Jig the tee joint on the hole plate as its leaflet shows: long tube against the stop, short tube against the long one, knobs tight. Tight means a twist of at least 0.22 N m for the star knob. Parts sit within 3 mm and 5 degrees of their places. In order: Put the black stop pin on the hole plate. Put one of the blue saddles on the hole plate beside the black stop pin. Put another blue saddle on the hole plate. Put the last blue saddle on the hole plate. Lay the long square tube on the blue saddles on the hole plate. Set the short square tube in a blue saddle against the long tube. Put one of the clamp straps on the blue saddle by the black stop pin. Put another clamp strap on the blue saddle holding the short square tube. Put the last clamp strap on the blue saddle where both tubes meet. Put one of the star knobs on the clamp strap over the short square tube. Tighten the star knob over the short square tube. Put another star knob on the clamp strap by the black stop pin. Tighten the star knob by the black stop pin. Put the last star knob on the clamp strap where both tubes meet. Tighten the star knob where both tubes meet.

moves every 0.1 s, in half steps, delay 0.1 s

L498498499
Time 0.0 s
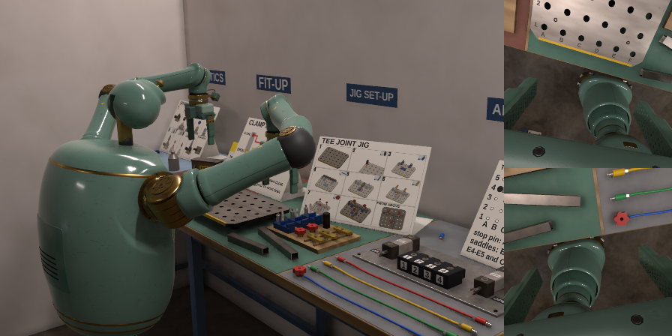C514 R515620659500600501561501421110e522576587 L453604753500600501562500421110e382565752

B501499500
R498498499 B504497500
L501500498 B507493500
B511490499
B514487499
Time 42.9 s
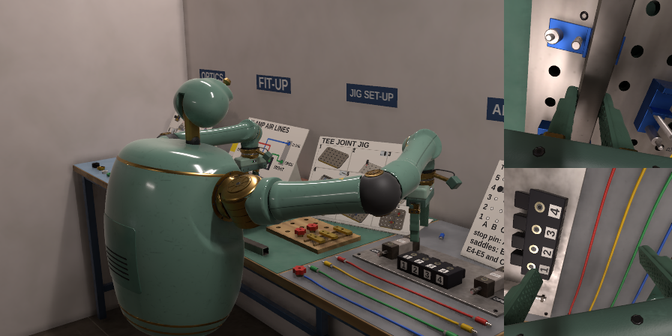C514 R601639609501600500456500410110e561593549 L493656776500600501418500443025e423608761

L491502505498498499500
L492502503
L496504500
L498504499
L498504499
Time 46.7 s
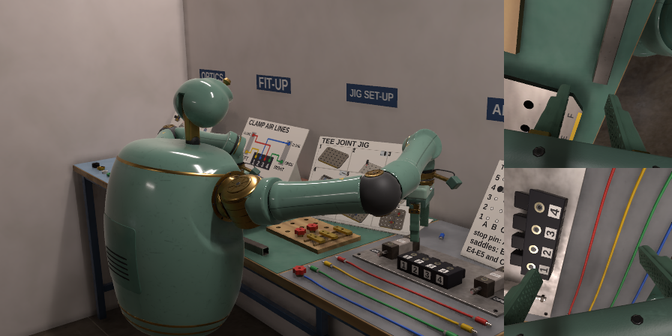C514 R601639609501600500456500410110e561593549 L481659711500600502422502437041e429604760

L495556476
L497532492
hold
hold
hold
L509502489
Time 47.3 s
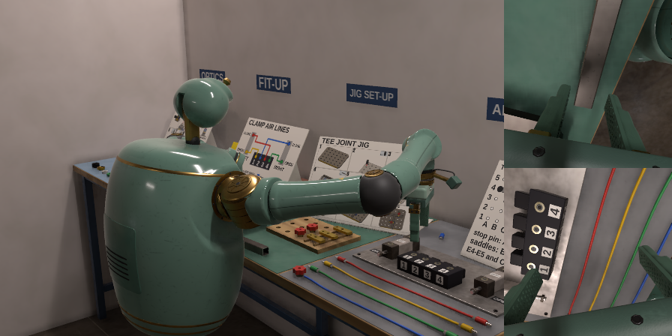C514 R601639609501600500456500410110e561593549 L480667708500600501423501437041e431609760

L517508479
L518526477
L514540482498498499500
L508540490
L503532497
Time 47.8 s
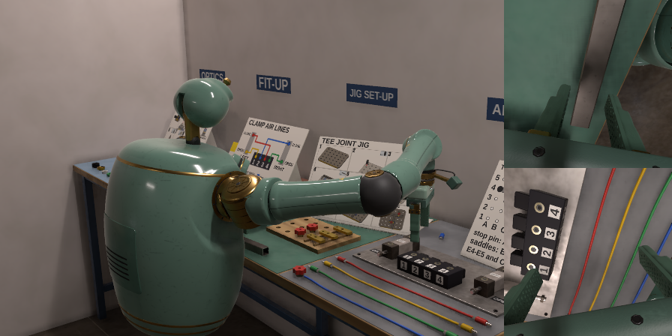C514 R601639609501600500456500410110e561593549 L484673704500600500423500436041e437614758

L500520500
L498510499
L498504499
hold
hold
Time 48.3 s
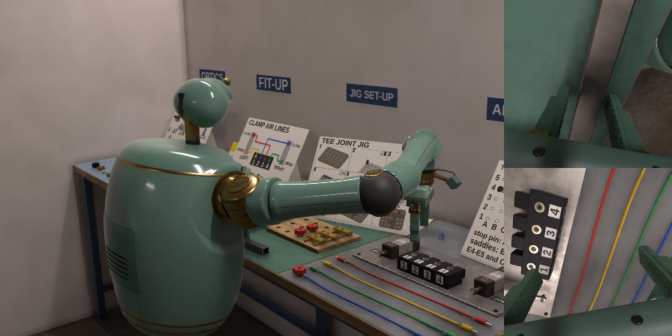C514 R601639609501600500456500410110e561593549 L484677704500600500423501436041e437617758

L500498500500500500460
hold
hold
hold
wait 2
L498478499
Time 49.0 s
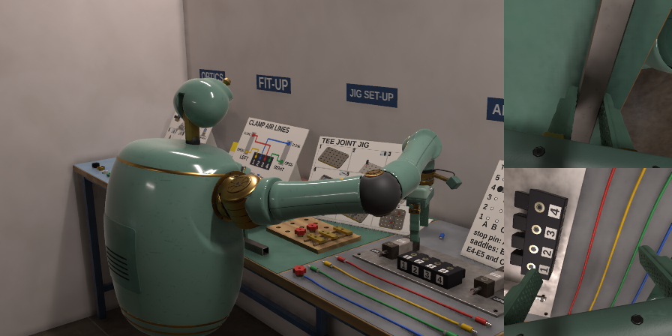C514 R601639609501600500456500410110e561593549 L484677704500600500423500436025e437617758

L497454501500504500500
L499424508501526498500
L498402521500552500500
L496402548502566501500
L494416573502570501500
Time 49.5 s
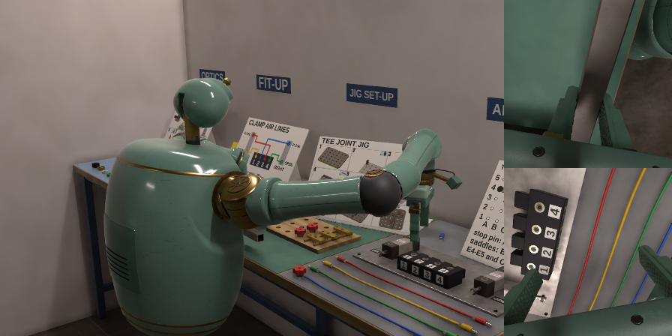C514 R601639609501600500456500410110e561593549 L484660707500600500409501458025e433604760

L493440597500572500500
L491460611500574500500
L490480619500574500500
L489490621502574501500
L489496621502574501500
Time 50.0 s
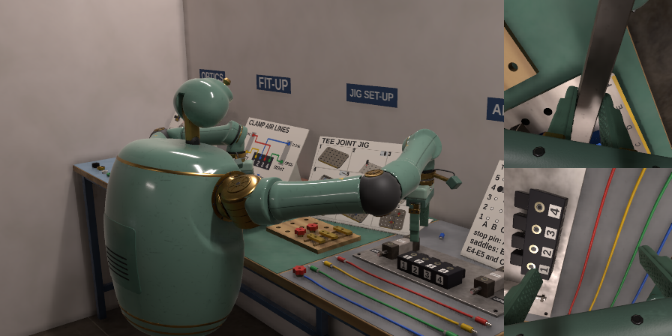C514 R601639609501600500456500410110e561593549 L482649734500600500403500523025e414606760

L489500621501574498500
L489512617501572498500
L491524602502566501500
L494534569502550501500
L496538535502532501500
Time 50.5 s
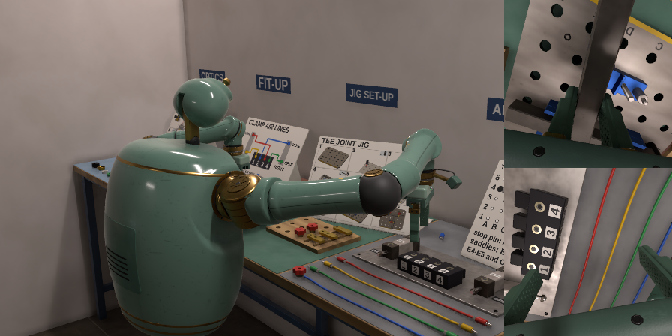C514 R601639609501600500456500410110e561593549 L479652762499600500435499576025e409613759

L497524512503516499500
hold
L498500499500500500500
L498500499
hold
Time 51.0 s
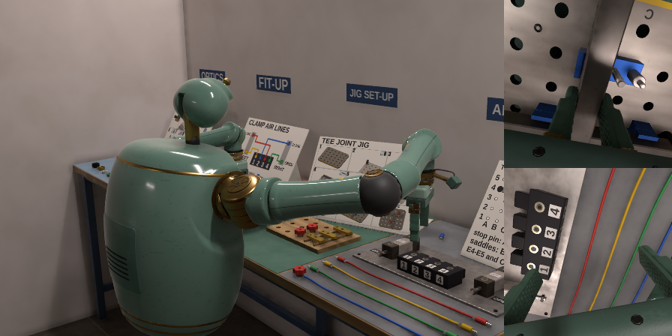C514 R601639609501600500456500410110e561593549 L479656765500600501443499582025e408614759

L501504503497500501500
L503508503497500503500
L503510503
L500506500
L499508497
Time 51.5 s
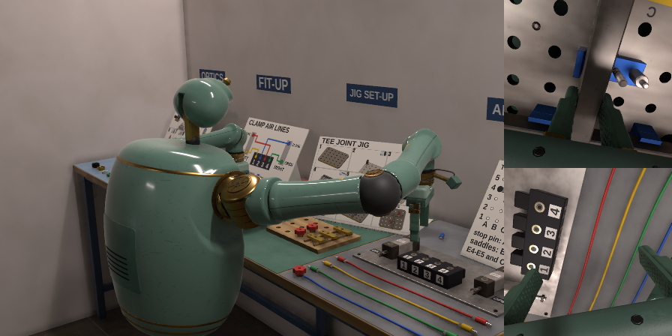C514 R601639609501600500456500410110e561593549 L479659766499600500443500582025e409615759

L498510499
L498512499
L500512500
L502506501
L506500502
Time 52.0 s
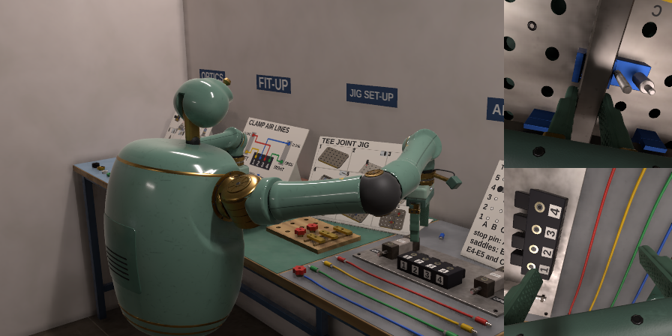C514 R601639609501600500456500410110e561593549 L479662765499600500443500582025e409617759

hold
L502500501
hold
hold
L500502500500500500513
hold
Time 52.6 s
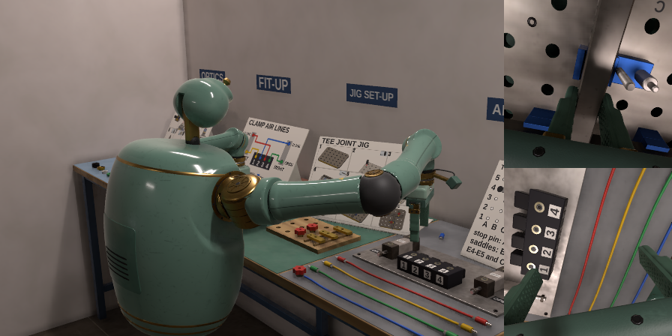C514 R601639609501600500456500410110e561593549 L480662766498600500443499582025e410617759

hold
hold
hold
hold
L498476499
L500452500500498500500
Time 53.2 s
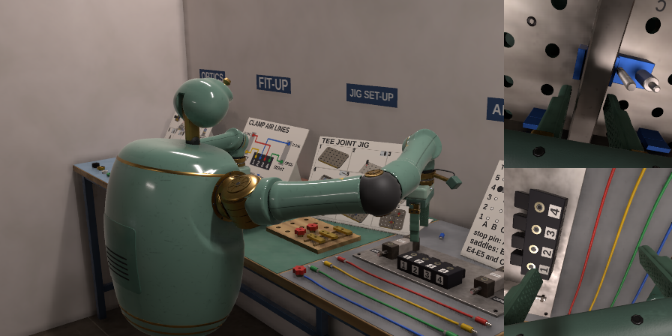C514 R601639609501600500456500410110e561593549 L480661766498600500443499582038e410616759

L505434493500494500500
L516434481500488500500
L542458450500472500500
L567486420500456500500
L582500406500446500500
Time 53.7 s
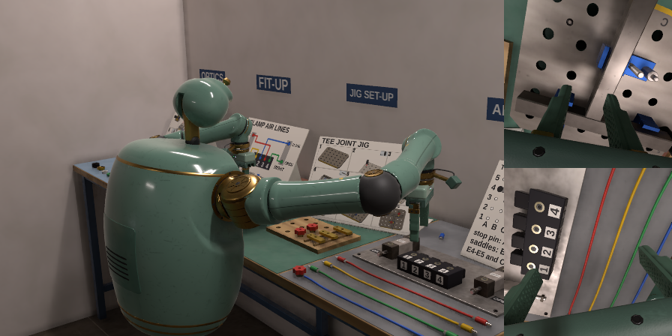C514 R600639609501600500456500410110e561593549 L489649756499600500428499569038e419610760

L584500405500444500500
L582500404501444498500
L581500401501444498500e599486480
L581500403498444499500
L583502402498444499500
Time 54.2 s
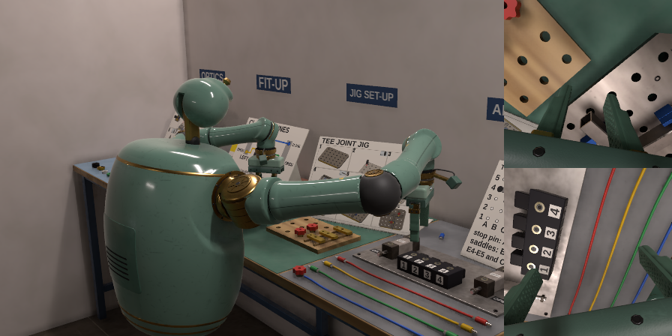C514 R601639609501600500456500410110e561593549 L511649731499600500403499525038e445605757

L582502404501444498500
L582502404501444498500
L582502404501444498500
L582510406499444497500
L574532414499444497500
